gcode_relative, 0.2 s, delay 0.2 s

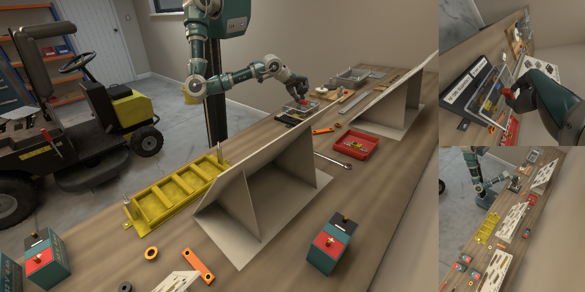R 475 42 96, 57 0 -82, 0 100 0, 0, tips 16 37 123, 16 59 125, 6 45 62, -10 43 56, -22 42 50. Base. Camera 884 -783 488, -63 51 -58, 67 74 -8

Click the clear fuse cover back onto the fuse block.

G91 G1 X1.1 Y0.5 Z-10.1 A0.0 B0.0 C0.3 S0.0
